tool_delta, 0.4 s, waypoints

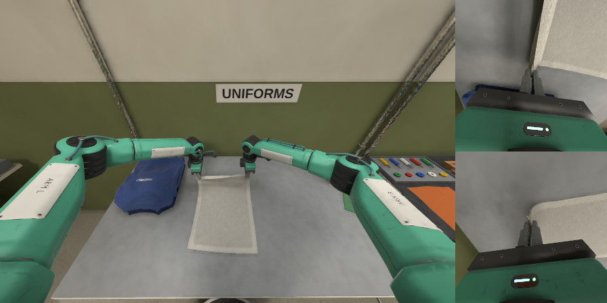R 107 632 549, -1 100 0, 2 0 -100, 4. L -153 637 544, 0 100 0, 2 0 -100, 4. Base. Head 0 40. Camera 1536, 0 65 76, 100 0 0

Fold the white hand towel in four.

R499538462499501500496 L498537462503499500499 B500500500 E499500
